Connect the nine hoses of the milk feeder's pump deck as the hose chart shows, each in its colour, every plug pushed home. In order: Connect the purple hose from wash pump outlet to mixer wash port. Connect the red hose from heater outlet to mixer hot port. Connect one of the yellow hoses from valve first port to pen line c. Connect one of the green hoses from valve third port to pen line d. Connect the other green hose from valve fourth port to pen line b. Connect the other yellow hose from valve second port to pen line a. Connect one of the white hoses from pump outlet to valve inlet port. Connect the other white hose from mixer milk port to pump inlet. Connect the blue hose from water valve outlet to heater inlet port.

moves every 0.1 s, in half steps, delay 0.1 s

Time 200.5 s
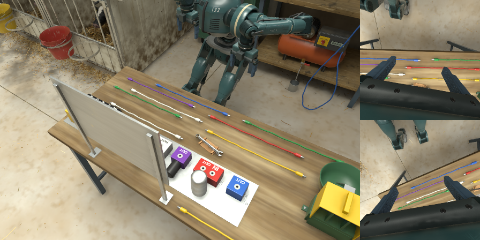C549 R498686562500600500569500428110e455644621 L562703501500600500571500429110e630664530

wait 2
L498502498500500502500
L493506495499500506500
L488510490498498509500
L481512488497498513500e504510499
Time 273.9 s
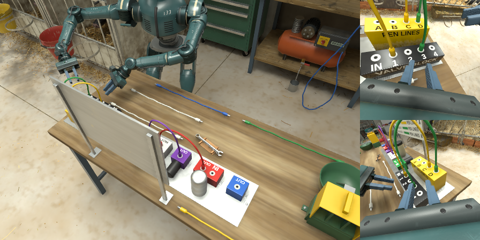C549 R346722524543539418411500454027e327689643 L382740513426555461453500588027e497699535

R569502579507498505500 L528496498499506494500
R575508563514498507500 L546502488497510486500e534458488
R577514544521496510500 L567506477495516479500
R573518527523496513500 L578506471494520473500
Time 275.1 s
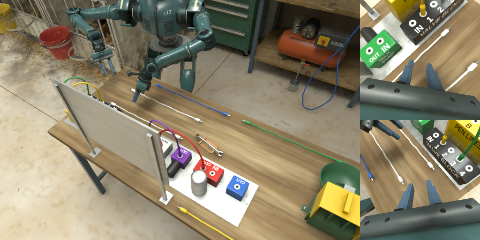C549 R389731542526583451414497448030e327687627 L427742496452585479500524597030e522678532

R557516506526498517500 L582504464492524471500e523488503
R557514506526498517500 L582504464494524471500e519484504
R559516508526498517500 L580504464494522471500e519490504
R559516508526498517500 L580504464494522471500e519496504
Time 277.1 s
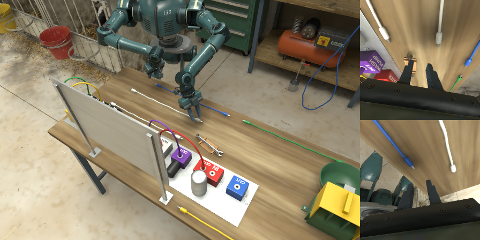C549 R443743549474591533420499439030e389682560 L506744462525591467580500560030e538673536

R500500500
hold
hold
hold
B501502501
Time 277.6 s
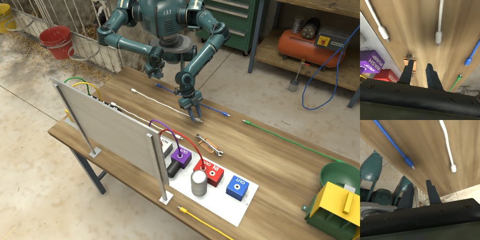C549 R443743549474591533420499439030e389682560 L506744462525591467580499560030e538673536

B503505502
L500500498 B505508503
B508510505
B510513507
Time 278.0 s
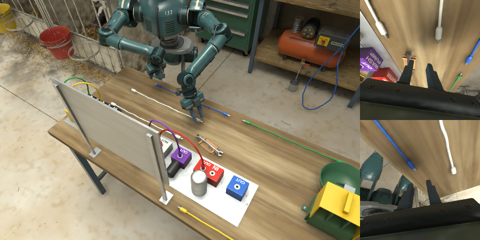C549 R446743546474591532421499439030e393682556 L510743460526591467579499561030e541673534

B511517508
B513520509
B515522510
B517525511
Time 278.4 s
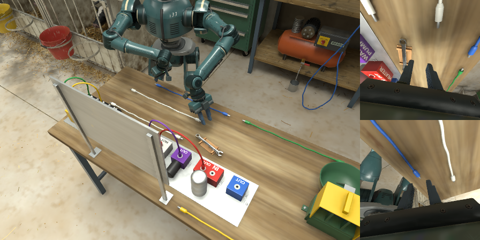C549 R454743539473591532422499437030e399682550 L520743455526591468578499563030e548673530

B519527512
B520530513
B521532514
B522533515
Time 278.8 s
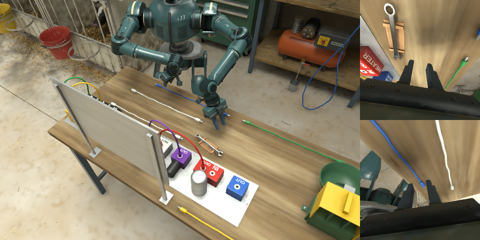C549 R470743526472591531425499434030e416682533 L539744445528591469575499566030e565673521

B524535516
B524536517
B525538517
B526538517
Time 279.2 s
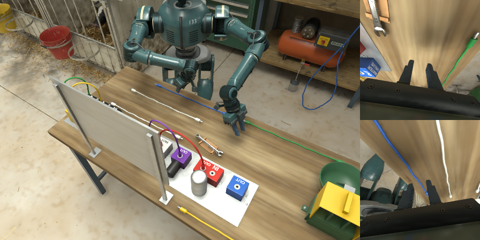C549 R489743513470591529429499430030e434682517 L562744435529591471572499570030e584673512

B526539518
B526539518
B526539518
B527539518
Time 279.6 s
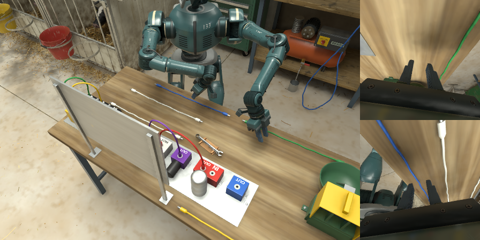C549 R510743500469591528433499426030e455682500 L587744426531591472568499574030e605673504

B526539518
B526539517
B525538517
B524536516
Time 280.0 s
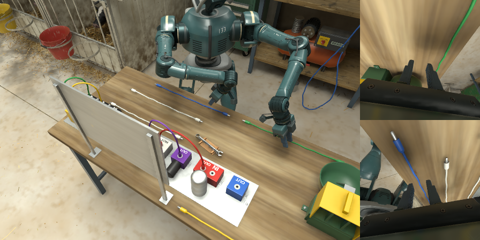C549 R529743489468591526436499423030e471682489 L609744418532591474564499577030e621673499

B523534515
B522532515
B521531514
B520529513
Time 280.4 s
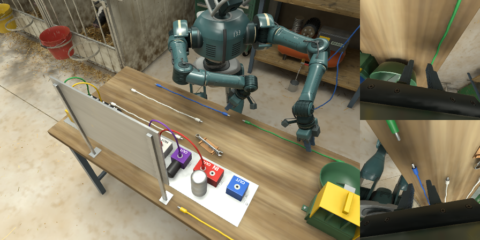C549 R550743478466591524440499420030e495682473 L634744412533591476560499580030e644673492

B518527512
B516524511
B515522510
B513519509
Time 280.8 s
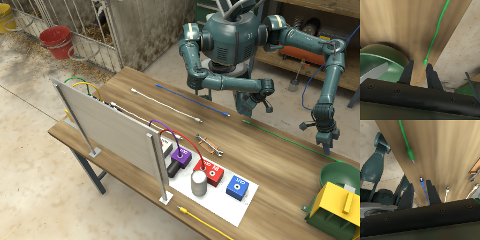C549 R564743471465591523443499418030e510682465 L651744408534591477557499582030e658673488

B511516508
B509513506
B507510504
B505507503
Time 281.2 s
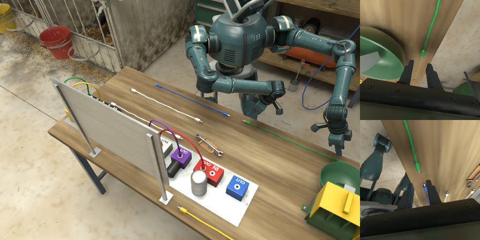C549 R572743468465591523445499417030e517682461 L659744407535591477556499583030e664673487

hold
hold
hold
hold
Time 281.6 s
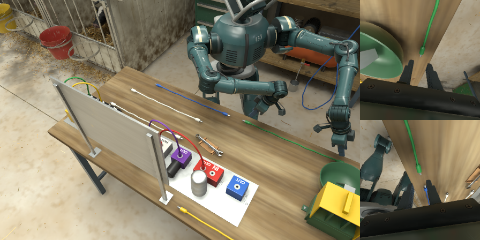C549 R573743467465591522445499416030e519682460 L661744406535591477555499583030e667673487

hold
R496520501 L506520499
R493542504500502500500 L511542495
R493558504 L515556495
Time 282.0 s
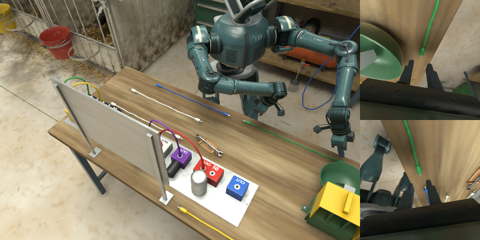C549 R572747468465591523445499417030e518684460 L662748406535591477555499583030e666676486

R493562504502502502500 L517560494498500500500
R495554503 L512554497
R496544501500502500500 L506544499
R498536500 L502536500
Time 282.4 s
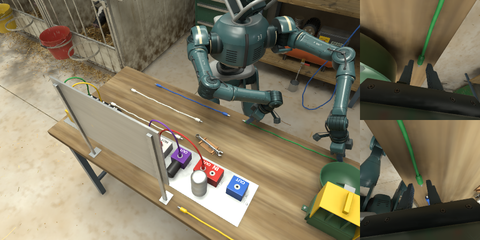C549 R571758468465590524444500417030e519689460 L665758405535591477555500583030e666681485

R500532500 L502530500
R502518500 L500518500
hold
R500502500
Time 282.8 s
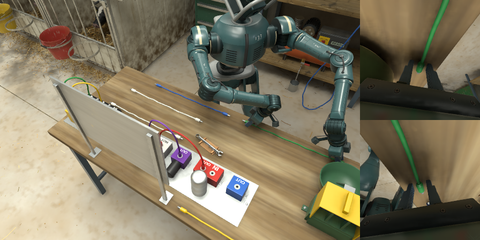C549 R571763468465590524443500418030e519693460 L665763405535591476555500583030e665684484

hold
R500502500500500500470 L498504500500500500470
hold
hold
hold
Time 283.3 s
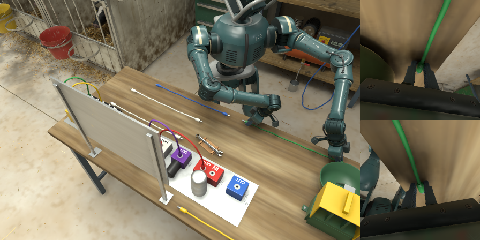C549 R571763468465591524443500418015e519693460 L665763405535590476555501583015e665684484

hold
hold
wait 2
R497488497491500496500 L500488502504498507500
R497470497482500494500 L499470504503498516500
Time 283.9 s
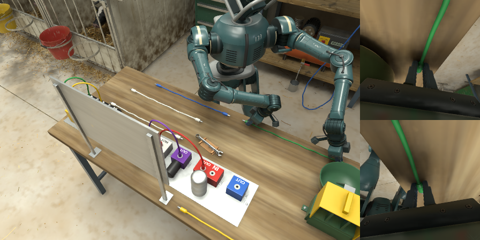C549 R571763468466591522443498418014e518692460 L665763405533592477555501584014e666684485

R499452494475500489500 L495450505503498524500
R496442493471500488500 L493442506504496530500
R489440486468498486500 L490438508503492532500
R482440482468496484500 L483440516503488534500
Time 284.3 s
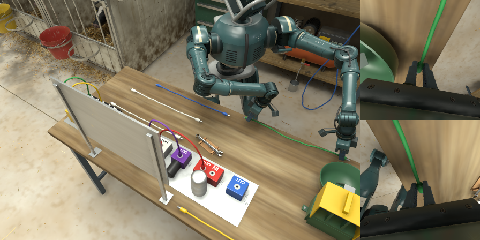C549 R570753467473596504443488419014e514684459 L664752406517596479552509585014e670681488

R474444477468496484500 L478444521503486532500
R469448472470494486500 L476448524503484532500
R466452468472492486500 L473454526503480532500
R464456467472492484500 L469456527503478530500
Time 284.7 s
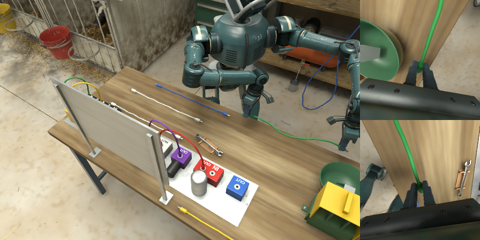C549 R564741461485597481444476421014e502673460 L659740411495598481538519590014e676678493

R462460465474492483500 L468460530502478528500
R464464465476492483500 L466464530500478529500e528490535
R463466463478494482500 L462466531498476529500e529490537
R465468463480494482500 L460468531500474527500
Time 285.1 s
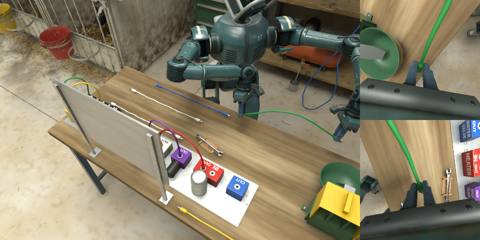C549 R556732454500592461445468423014e486668464 L652732417477595479517526595014e682676500

R465472463480492482500 L458472532500474527500
R467474462482494482500 L455474530498474527500
R468476466483494479500 L455474530497474525500
R470476466483494479500 L453476531497474525500
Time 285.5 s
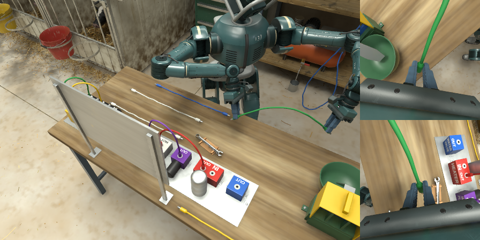C549 R548725445517584448443465425014e465671474 L641725424462587470489528595014e689676511

R472478465485494479500e438516546 L451480529497474525500
R476482466487496478500 L451482527497474525500
R477484468487496478500 L448482526495472526500
R479484470489496478500 L446484526495472526500
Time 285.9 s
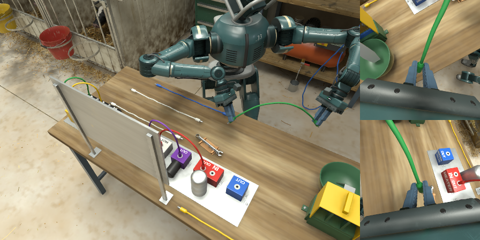C549 R543721438530575441441466427014e454674482 L631721430454580460468527591014e692676517

R481484471491496477500 L446484524495472524500
R484486473493498477500 L447488522497472523500
R486488474492500475500 L445490520497472523500
R489490476494500475500 L445490518495472524500
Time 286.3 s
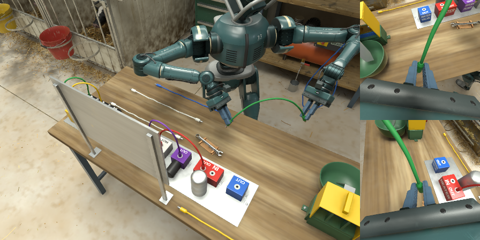C549 R539718431546563437436474428014e444680492 L618717435451568445442521579014e694677522

R491492479497500476500 L444490514493474526500e497494495
R494494483499502476500 L444492514493474526500
R497494484498502474500 L443492512493472526500
R499494488500504473500 L445494510495472526500
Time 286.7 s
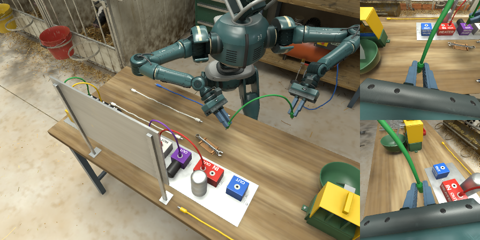C549 R538716427556552435432485429014e441684497 L605716438451555432425513565014e693677519

R502496489501506475500 L448494505495476526500
R504498491502504479500 L455494502493478524500
R505498495502504483500 L466496501494482518500
R503498497501502487500 L476496501497488513500
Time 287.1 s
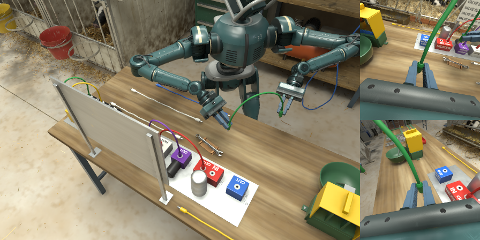C549 R538715425561543434428498431014e440687499 L595715439455545423414502551014e689684510

hold
L498500500498498502500
hold
L500500500
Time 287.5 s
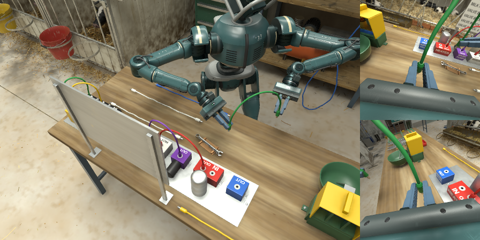C549 R539715425562542434428499431014e440687499 L594715439456542421413500549014e688685508

hold
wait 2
B500499498
B500496492
B499493482
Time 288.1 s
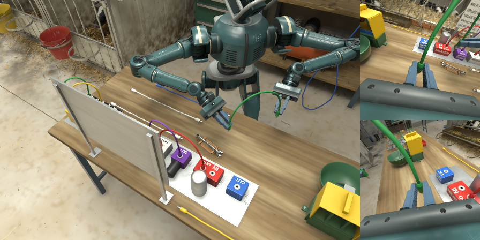C549 R537715425562542433427499432014e439687500 L592715439455542422413500550014e687685507

R498500498 B498489473
B498485464
B498482455
B498479447
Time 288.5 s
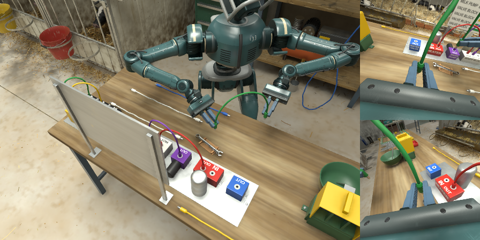C549 R521715428556542428421499438014e431687509 L577715437448542426418500557014e679685499

B497476442
B496473435
B496472430
B496470426
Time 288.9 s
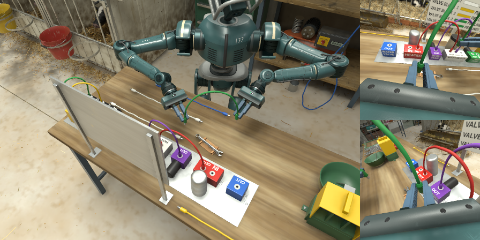C549 R487715439541542419411499454014e415687534 L543715437435543437430500572014e657685480

B495469423
B495468421
B495467419
B495467420
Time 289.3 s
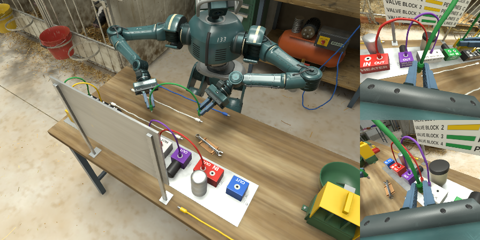C549 R447715462521542412403499476014e400687570 L502715447422543454449500586014e623685461

B495468421
B495469423
B495471427
B496473432
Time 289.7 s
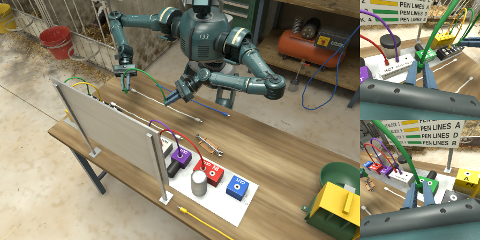C549 R411715498497542409400499503014e394687620 L460715468413543476473500596014e576685450

B496475437
B497477444
R502498500500502500500 B498480451
B498483458
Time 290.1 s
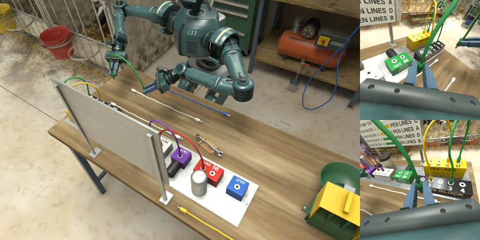C549 R393715526481542411402500521014e398687649 L436715489410543492491500600014e547685450

B498486467
B499490476
B500494485
hold
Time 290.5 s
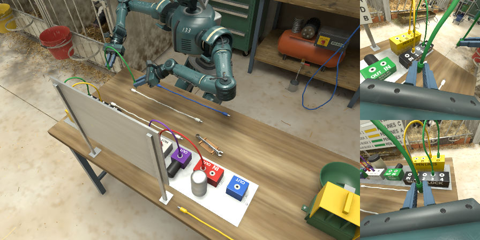C549 R387715540473542413404500529014e401687662 L427715499410543499499500600014e534685452

hold
hold
hold
hold
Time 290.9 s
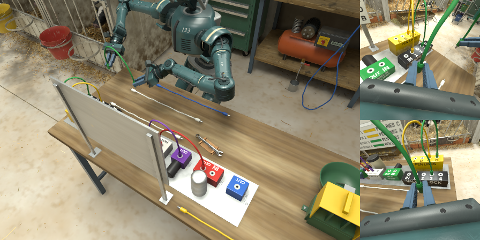C549 R387715539473542413404499529014e401687662 L427715499409542499499500600014e534685452

R476502501500496500500 L486500503500502500500
R453502502500492500500 L473498506500506500500
R442502505500490500500 L467500507500506500500
R440500505500490500500 L469498507500506502500
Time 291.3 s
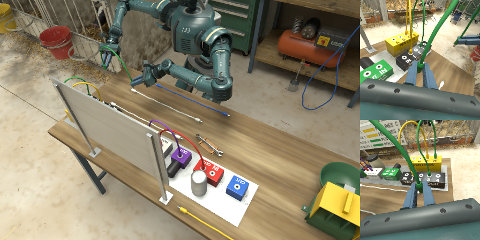C549 R380715540477542412403500525014e401686662 L423714500410543501501500600014e531685452

R438500505500490500500 L469498509500506502500
R433502502500488500500e491512488 L460498503500506500500
R431502501498488500500 L450500495500508500500
R434504498498488500500e486538474 L445500483500508502500e469490507
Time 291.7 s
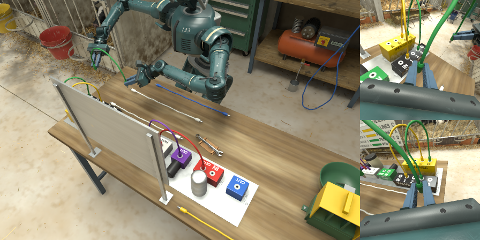C549 R366716540485542411401500517014e400685660 L414714501409542506506500600014e525685452

R447500491498490500500 L438502458500506502500e475484506
R464502483498492500500 L432502433500504500500e473478508
R481502480 L433504420e477474507
R493504477 L436506416e472468510
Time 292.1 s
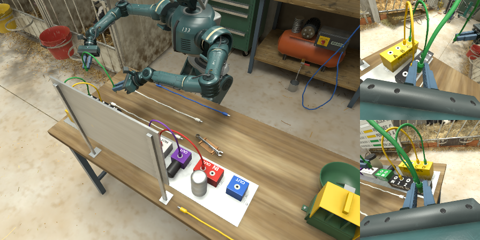C549 R355716537491540409400500510014e397692652 L399715487410542510511500599014e517680454

R496506474 L437510418e457454520
R497518468 L432514425500500498500e437442532
R496540456 L423526445e409440553
R494558446 L414534464500498500500e387446574
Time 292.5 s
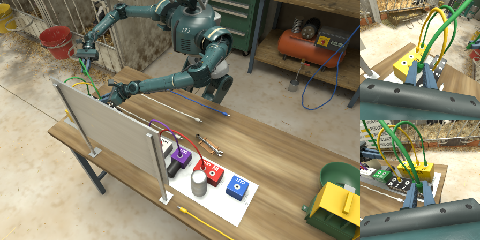C549 R355720530491541409401500510014e394694646 L384718472410542510511500599014e503667462

R493566442 L416538480e393484573
R494562444 L425538496500498500500
R493548448 L441536501
R492534453 L451534502e449538538
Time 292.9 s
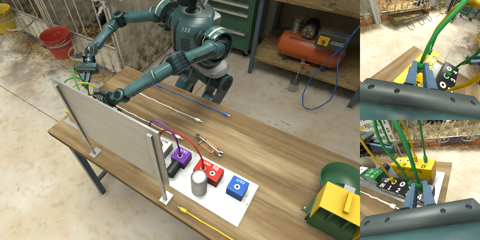C549 R353734518491540409400500510014e392701633 L368725469409541509510500599014e483668475

R493524459 L462528504e463536529
R495518466 L472522502e476532520
R496510482 L485512499e488518511
Le495508503
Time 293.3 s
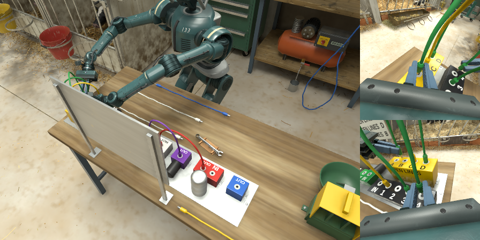C549 R352738510491541409401500510014e392704625 L361730470409541509510500599014e477674480

R500498500
hold
L500500500
hold
R502502500 L497502503
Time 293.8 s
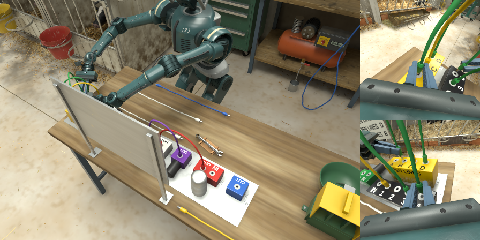C549 R352738510490540409401500510014e392704625 L361730470409541509510500599014e477674480

R504504501 L495504505
R506508501 L493508508500500502500e501516496
R506508501 L493508508e502522491
R504512499 L495510503
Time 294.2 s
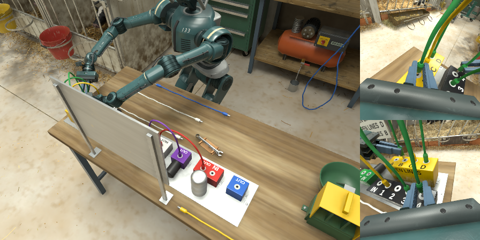C549 R352739511490540409401500510014e392705626 L360731471409541509510500599014e477677480

R500514500 L498512500
R500514500 L500514502
R500514500 L500516500
R500518498502500498500 L500526500e500520498
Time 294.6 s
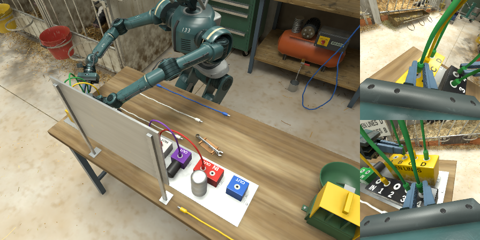C549 R353741511491540409401500510014e393706625 L360732471409540509510500599014e477679479

R500526498503498497500 L500538500499500496500e496524501
R500536500 L500550500e491526506
R500544500 L498562500500500492500e490528512
R500550500505498495500 L498574500
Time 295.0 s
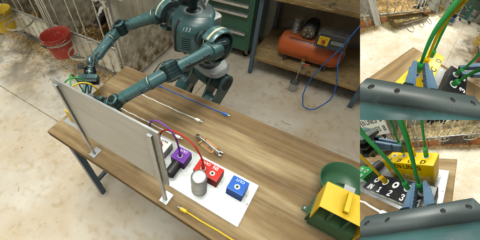C549 R353743511490540409401499510014e393709624 L360732471408538509510500599014e477682478

R500558502 L500586500
R500566502 L500592500
R500570502513496493500 L502596500
R502566500517496492500 L502594500499500478500
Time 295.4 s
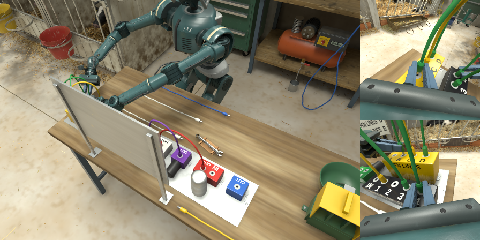C549 R353745511490537408401500510014e395713623 L359734471407534510510500599015e477686479

R500564500521498493500 L502592500498500472500
R500560500 L498572500
R500550502513498495500 L500548500499498486500e497504503
R500538502509498496500 L502534502501498494500e506508489
